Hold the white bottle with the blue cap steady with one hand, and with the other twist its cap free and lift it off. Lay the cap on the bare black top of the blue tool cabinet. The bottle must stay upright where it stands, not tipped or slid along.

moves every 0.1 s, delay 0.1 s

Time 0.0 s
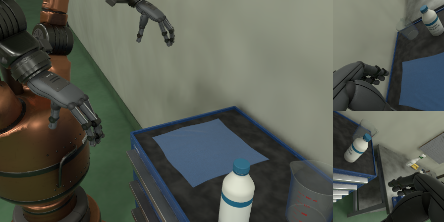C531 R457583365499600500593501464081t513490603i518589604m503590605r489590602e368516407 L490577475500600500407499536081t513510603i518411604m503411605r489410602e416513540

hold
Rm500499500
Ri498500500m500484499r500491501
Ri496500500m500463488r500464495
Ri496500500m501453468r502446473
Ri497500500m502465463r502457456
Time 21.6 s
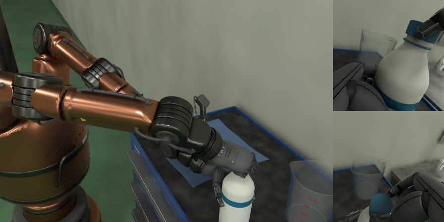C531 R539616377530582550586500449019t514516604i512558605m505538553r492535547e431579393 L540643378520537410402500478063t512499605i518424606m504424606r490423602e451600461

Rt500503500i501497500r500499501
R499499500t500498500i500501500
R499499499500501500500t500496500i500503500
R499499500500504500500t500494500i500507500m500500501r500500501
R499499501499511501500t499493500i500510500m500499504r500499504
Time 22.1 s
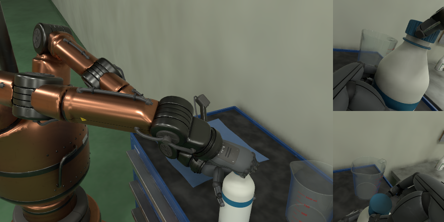C531 R539616377530582549586500449023t514514605i512561606m505538553r492534548e431579392 L540643378520537410402500478063t513499604i517424606m503424605r489424602e451600461

R499499502500518501500t499497500i500507500m500500505r500499505
R498499504500524500500i500503500m500500505r500499505
R498500504500528499500m500500505r500500504
R498500503500530499500m500499504
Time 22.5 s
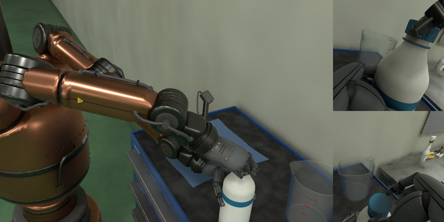C531 R539616378540582540570500429032t513509605i512569606m505537558r492533553e427567392 L540643378520537410402500478063t513499604i517424606m503424605r489424602e451601461

R498499502501531500500e514475543
R498498502501533500500
R499499502500536500500m500500501
R500499504499538500500
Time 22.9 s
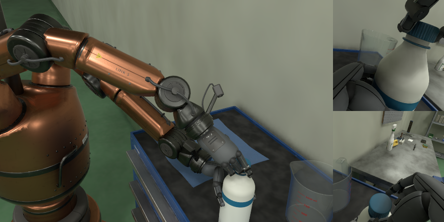C531 R538617378554582518531501405031t513510605i512569606m505536562r492533555e432555409 L540643378520537409402500478063t513499604i517424606m503424605r489424602e451601461

R500500505500534500500
R500501504500526500500
R499501502500515500500
hold
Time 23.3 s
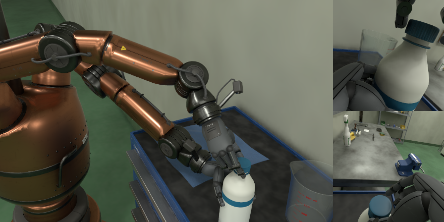C531 R538616378557582490483500402031t513510605i512569606m505536562r492534555e441565422 L540643378520537409402500478063t513499604i517424606m503424605r489424602e451600461

R499500501
hold
hold
hold
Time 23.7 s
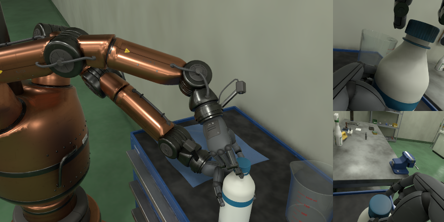C531 R538616378556582488478500402031t513510605i512569606m505537562r492534555e442567423 L540643378520537409402500478063t513499604i517424606m503424605r489424602e451600461

Rt499505500i500496500 Lt502452489
R500499500500501500500
Rt500505500i501495500
R500500501t500504500i500494500
Rt500504500i500494500
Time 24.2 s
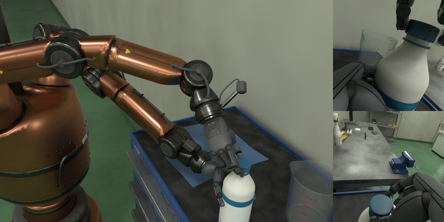C531 R538616378556582487477500403025t512514605i512565606m505537562r492534555e442567423 L540643378520537409402500478063t513499604i517424606m503424605r489424602e451600461

Rt500499500i500494500
Ri500493500
R500499499500499500500t501508498i501492498m500500499
R500499499500492500500t501516497i502487496m500500497r500500498
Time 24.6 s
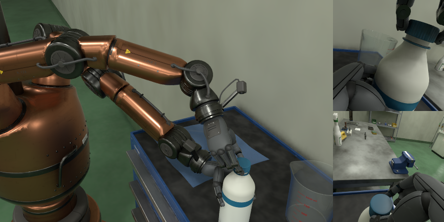C531 R538616378556582487477500403022t512514605i512560606m505536562r492534555e442567423 L540643378520537409402500478063t513499604i517424606m503424605r489424602e451600461

R500499498500484500500t501519496i502487496
R499499497500474500500t501518496i502485496m500500497r500500497
R500499497500465500500m500500497
R500499497500463500500t501519495i503483495r500500498
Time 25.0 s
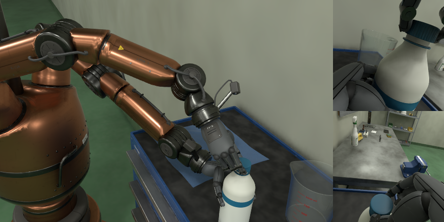C531 R539616378557582501501500400019t513516604i512558605m506537559r492534553e438559419 L540643378520537409402500478063t513499604i517424606m503424605r489424602e451600461

R500499497500463500500t501522494i503480493m500500497r500500498
R501499498500466500500r500500498
R502499497500469500500i503479493m500500497r500500498
R502498497500471500500r500500498
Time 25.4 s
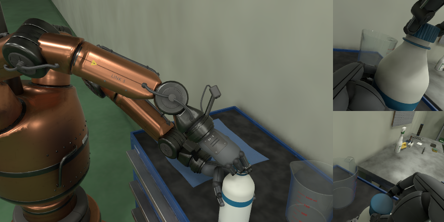C531 R539616378548582530552500415018t513517604i512559605m506537556r492534550e429558400 L540643378520537410402500478063t513499604i517424606m503424605r489424602e451600461

R501498497500475500500
R500498497500479499500t500518496i502482495m500501498r500501498
R499498499500488499500t501516497i502484496 Lt501452489
R499497500500496500500t500510498i501491498
